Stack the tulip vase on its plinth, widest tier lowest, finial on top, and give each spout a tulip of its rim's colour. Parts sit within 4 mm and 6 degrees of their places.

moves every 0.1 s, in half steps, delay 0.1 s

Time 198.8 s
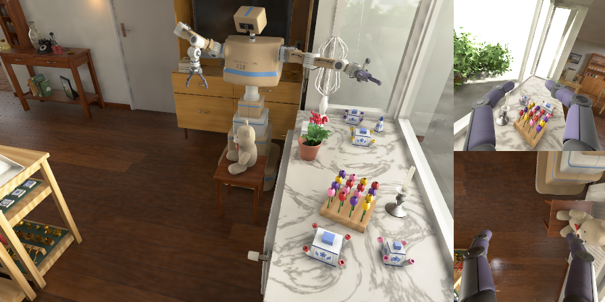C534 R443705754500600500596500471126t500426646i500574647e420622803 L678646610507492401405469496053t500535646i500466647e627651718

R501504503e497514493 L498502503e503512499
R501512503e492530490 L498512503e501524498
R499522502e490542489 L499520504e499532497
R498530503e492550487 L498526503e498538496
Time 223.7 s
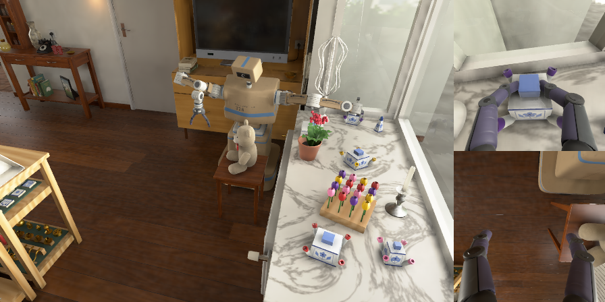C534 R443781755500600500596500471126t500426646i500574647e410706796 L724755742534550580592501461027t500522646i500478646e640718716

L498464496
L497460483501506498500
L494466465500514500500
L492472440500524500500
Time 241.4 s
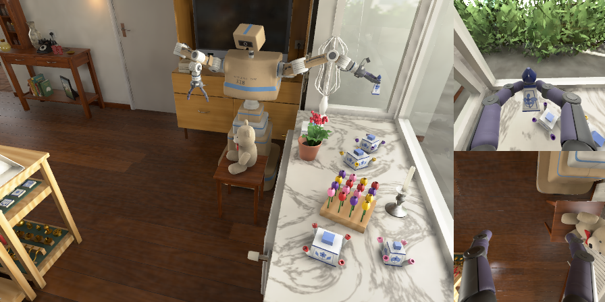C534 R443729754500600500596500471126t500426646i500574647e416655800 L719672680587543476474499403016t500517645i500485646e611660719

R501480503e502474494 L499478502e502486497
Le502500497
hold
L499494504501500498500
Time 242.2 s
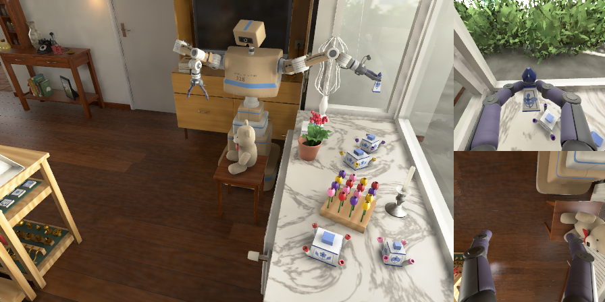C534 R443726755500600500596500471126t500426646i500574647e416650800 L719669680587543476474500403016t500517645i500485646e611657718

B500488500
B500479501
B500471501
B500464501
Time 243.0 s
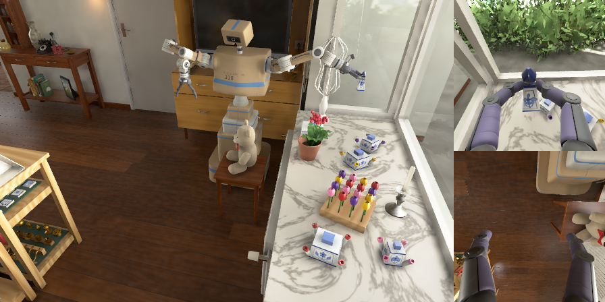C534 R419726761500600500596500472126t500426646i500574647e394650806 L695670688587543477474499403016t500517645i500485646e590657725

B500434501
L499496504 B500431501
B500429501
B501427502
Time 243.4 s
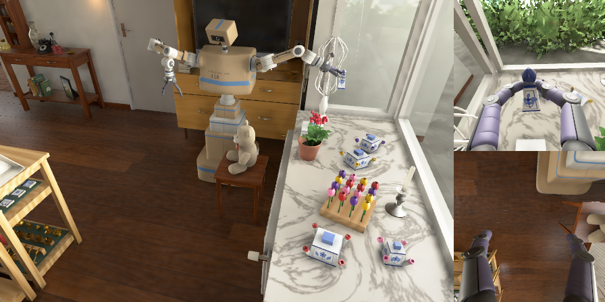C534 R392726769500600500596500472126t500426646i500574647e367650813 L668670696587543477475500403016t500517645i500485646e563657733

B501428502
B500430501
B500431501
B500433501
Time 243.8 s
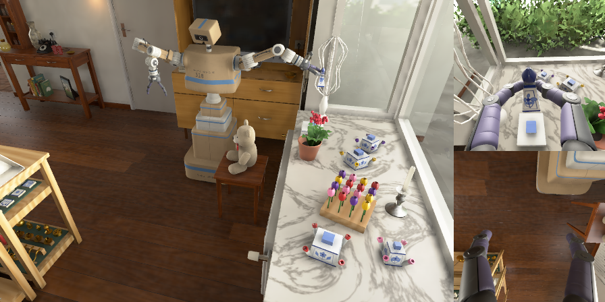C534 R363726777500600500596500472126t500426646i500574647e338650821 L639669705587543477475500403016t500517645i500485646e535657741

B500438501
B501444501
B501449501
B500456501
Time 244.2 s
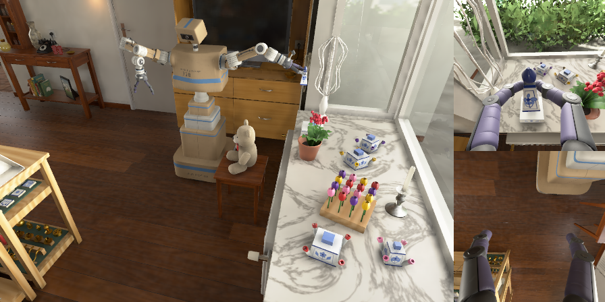C534 R338726783500600500596500473126t500426646i500574647e313650827 L615669713587543478476499403016t500517645i500485646e509657749

B500465501
B500471501
B500481501
B500489500
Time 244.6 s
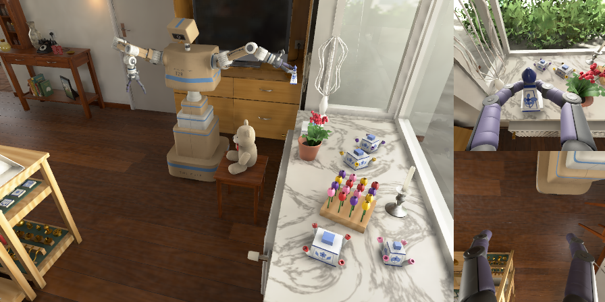C534 R324726787500600500596500473126t500426646i500574647e297650831 L601669717588543478476500403016t500517645i500485646e494657753

hold
hold
hold
hold
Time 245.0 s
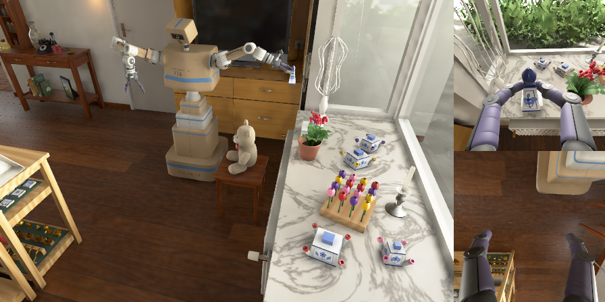C534 R323726787500600500596500473126t500426646i500574647e294650832 L600669718587543478476500403016t500517645i500485646e491657754

hold
hold
B501499501
B503497504
B506494507
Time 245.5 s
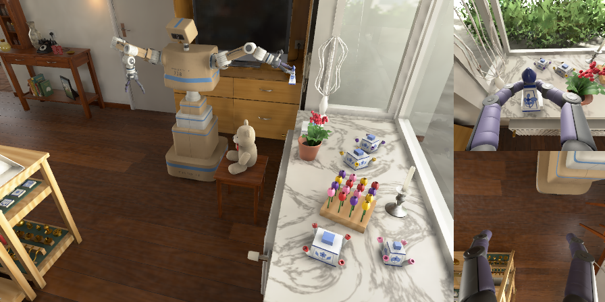C534 R323726787500600500596500473126t500426646i500574647e294650832 L600669718587543478476499403016t500517645i500485646e491657754

B508492510
B511490514
B513488517
B515485519
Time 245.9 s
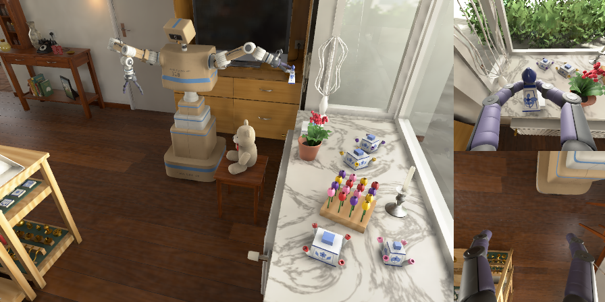C534 R320726781500600500597500477126t500426646i500574647e291650826 L600669721588543481479500402016t500517645i500485646e490657754

B518482523
B520480526
B523478529
B525476531
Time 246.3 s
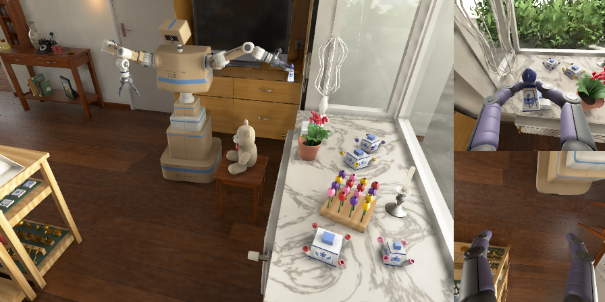C534 R316726768500600500599500483126t500426646i500574647e284650812 L599669728589543487486500401016t500517645i500485646e487657753

B528474534
B529473537
B531471539
B533469541
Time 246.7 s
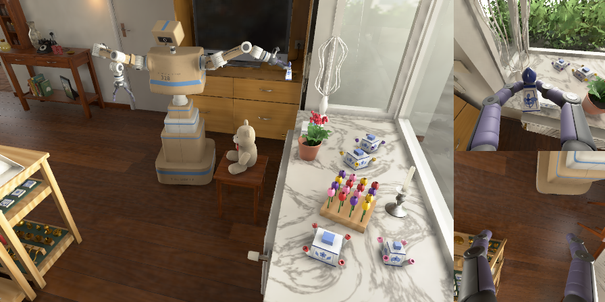C534 R311726748500600500600500494126t500426646i500574647e275650790 L597669738590543497497500400016t500517645i500485646e483657752

B536466545
B538465547
B541463550
B542462552
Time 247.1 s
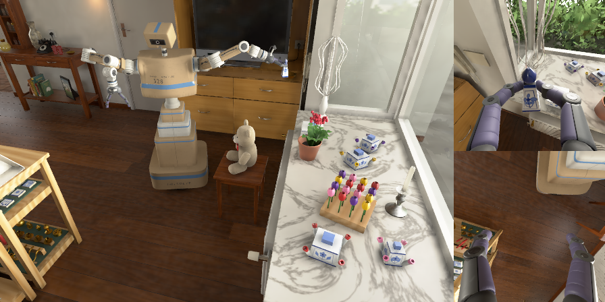C534 R308726723500600500600500507126t500426646i500574647e267650760 L592669751590543509510499400016t500517645i500485646e478657749

B543460553
B544459555
B546459556
B548457559
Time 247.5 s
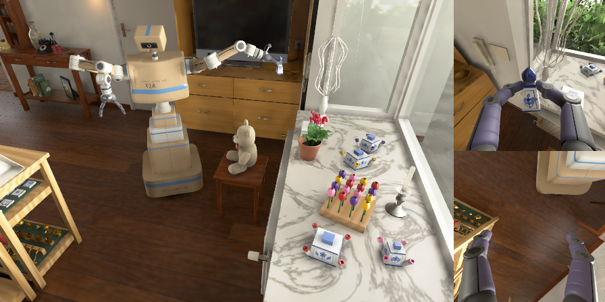C534 R308726693500600500597500523126t500426646i500574647e262650723 L585669766587543523526499403016t500517645i500485646e473657746

B548456559
B551454563
B551454563
B552454564
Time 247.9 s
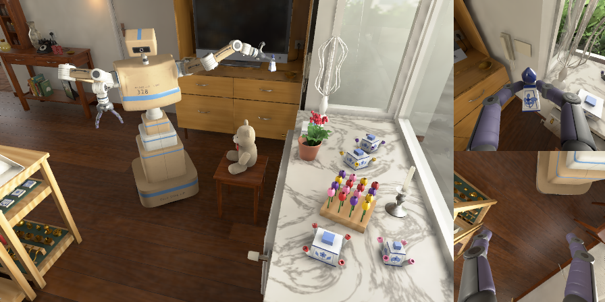C534 R315726659500600500592500540126t500426646i500574647e264650681 L574669780582543538542500409016t500517645i500485646e467657740

B554452565
B554452565
B554452566
B554452566
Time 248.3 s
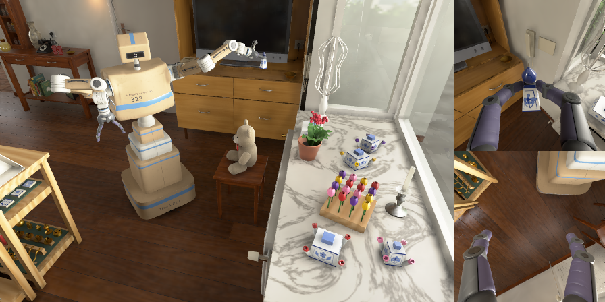C534 R329726624500600500582500557126t500426646i500574647e275650636 L560669793573543553559500419016t500517645i500485646e463657734

B556450569
B556450569
B556450569
B556450568
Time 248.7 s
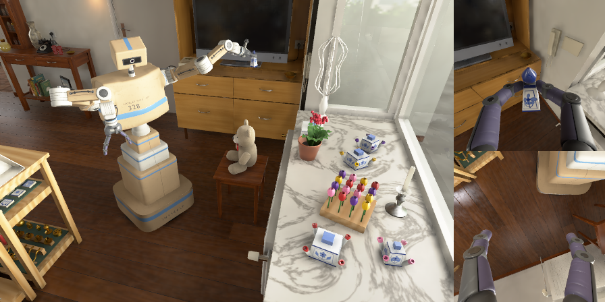C534 R350726592500600500569500572126t500426646i500574647e294650594 L542669804561543566574499433016t500517645i500485646e459657726

B554452566
B555451567
B555451567
B554452565
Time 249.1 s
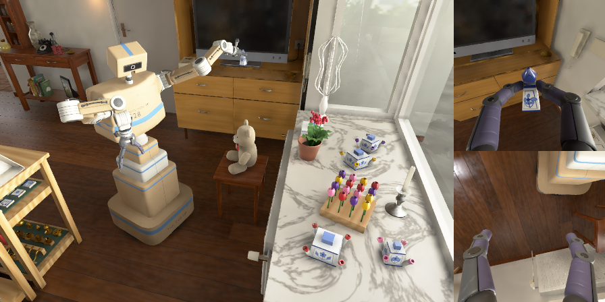C534 R376726565500600500554500584126t500426646i500574647e322650555 L523669810547543577586499449016t500517645i500485646e457657718

B554452565
B553453565
B550455562
B550455561
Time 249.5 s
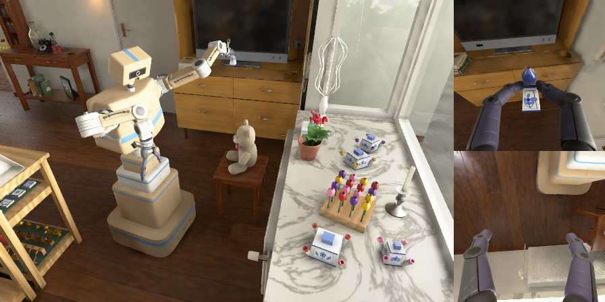C534 R407726544500600500537500593126t500426646i500574647e355650524 L505669813531543585594500466016t500517645i500485646e457657710

B549456560
B548457559
B545459556
B545459556
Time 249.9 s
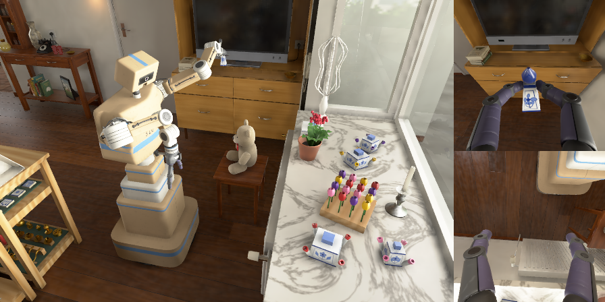C534 R438726531500600500520500598126t500426646i500574647e391650502 L487669812516543589599499483016t500517645i500485646e458657702

B543461552
B541462550
B540463550
B538465548
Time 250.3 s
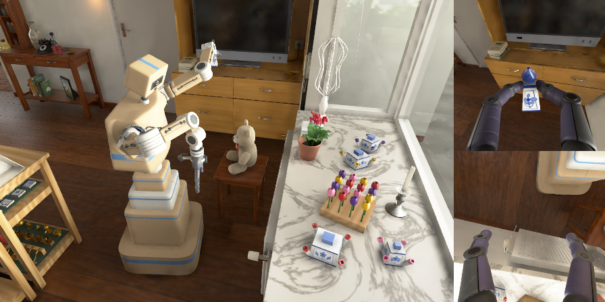C534 R467726523500600500504500600126t500426646i500574647e425650487 L472669809502543590600500498016t500517645i500485646e461657696

B536467545
B534469542
B532471539
B530472537
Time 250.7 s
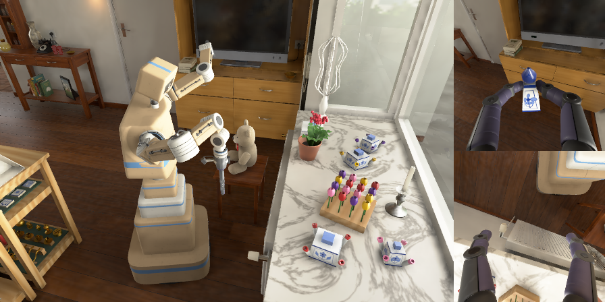C534 R492726521500600500491500600126t500426646i500574647e456650479 L459669805490543590599499511016t500517645i500485646e463657691

B527474534
B524476531
B522479528
B520481526
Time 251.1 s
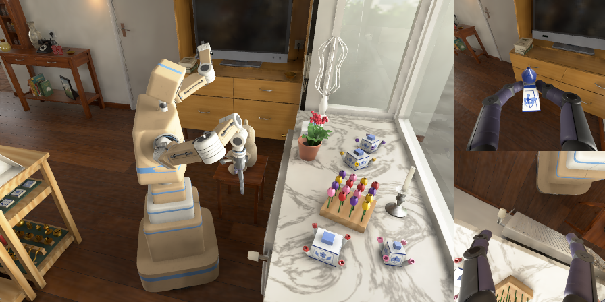C534 R510726521500600500482500598126t500426646i500574647e480650476 L450669800481543588598499521016t500517645i500485646e465657687

B518483522
B515485519
B513488517
B510490513
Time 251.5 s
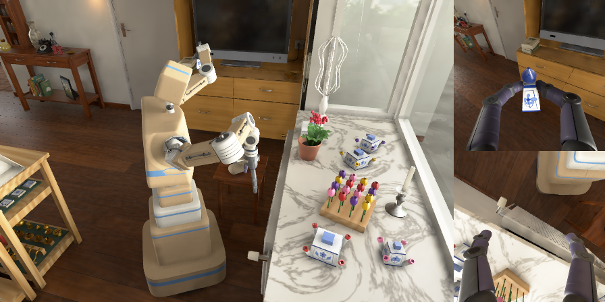C534 R523726522500600500475500597126t500426646i500574647e496650475 L445669797476543587596500527016t500517645i500485646e467657685

B508492510
B505495507
B503497504
hold
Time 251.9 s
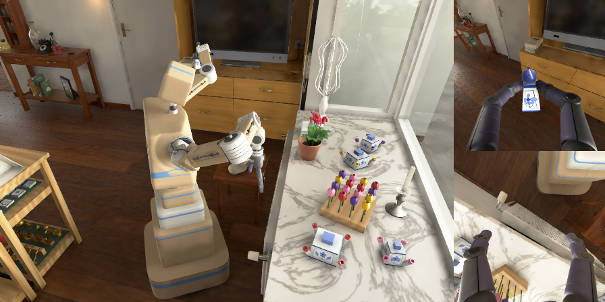C534 R528726523500600500473500596126t500426646i500574647e504650475 L443669796473543586595500530016t500517645i500485646e468657684

hold
hold
R517500485497492501500t500505500i500494500e499490509
R540504469494482501500t500512500i500488500e496480517
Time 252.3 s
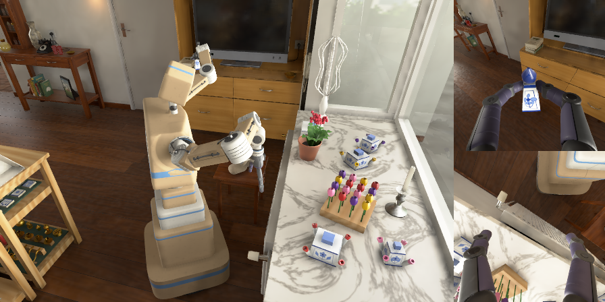C534 R528726523500600500472500596126t500426646i500574647e504650475 L442669796473543586595499530016t500517645i500485646e468657684

R557506461492474502500e500474529
R564508461488468500500t500510499i500490499e506474542
R565508464487464498500t500507500i500489500e514482548
R561510466487462498500t500506500i500489500e520494546
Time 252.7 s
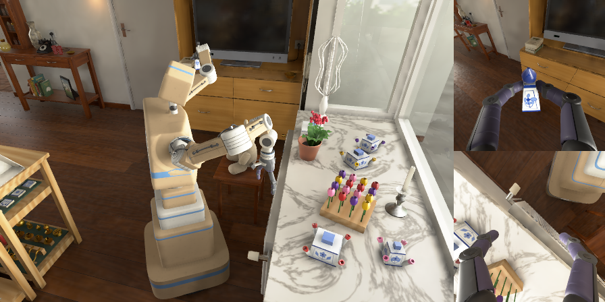C534 R541728515499600493453506588104t500439646i500560647e504645480 L443669796473543586595500530016t500517645i500485646e468657684

R554508469488462500500t500505500i500488500
R551508469487462501500t500506500i500489500
R546508473486462500500t500507500i500488500
R544508474487462498500t500508500i500495500
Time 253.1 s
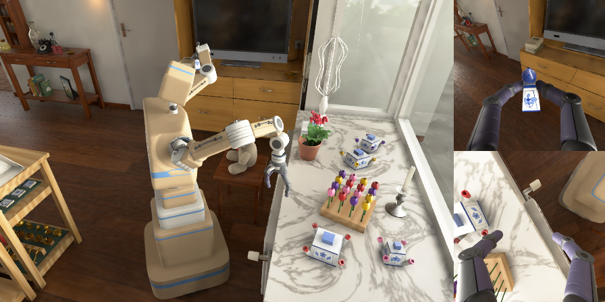C534 R552730508501599484431512572083t500447646i500546647e508644489 L443669796473543586595500530016t500517645i500485646e468657684

R541506474488462500500t500508500i500495500
R539504473488462500500t500508500i500496500
R538504472486462500500t500508500
R533504471486462500500t500499500i500495500 Lt500479491i500532482
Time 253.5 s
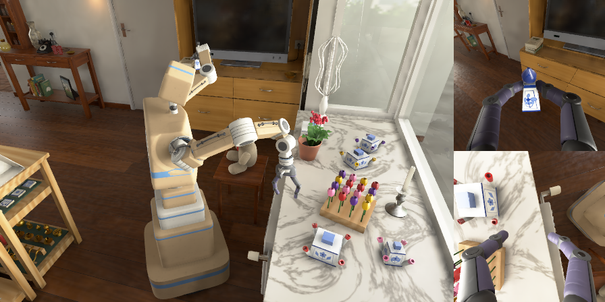C534 R562731503506597476414517549067t500456646i500540647e511646495 L443669796473543586595500530016t500517645i500485646e468657684

R533504471488462500500t500508499i500484497
R531504470488462500500t500503500i500496500
R531504470487462501500t500510499i500491499
R530504469487462501500t500499500i500508501
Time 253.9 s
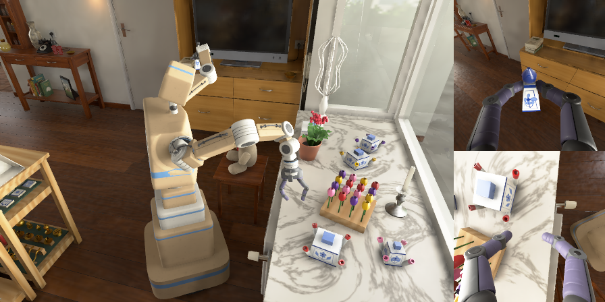C534 R569732497513595470404520521051t500462646i500530646e513648497 L443669796473543586595500530016t500517645i500485646e468657684

R527502470488462500500
R528502468487462498500
R525502469486464500500t500499500
R525502469487462501500i500502500e507522483
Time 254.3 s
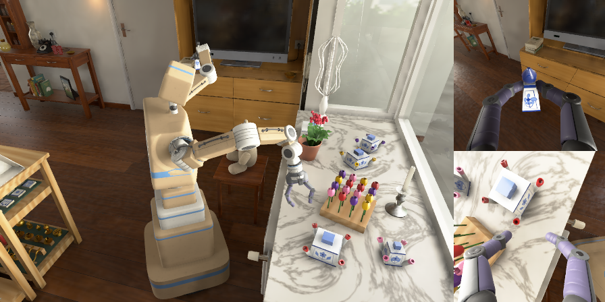C534 R576733491521592466402520493059t500461646i500537646e514651495 L442669796473543586595499530016t500517645i500485646e468657684

R524502468487462501500e505524474
R523502465488462500500e503524471
R523502465488462500500e502526468
R523502465487462501500e501528469
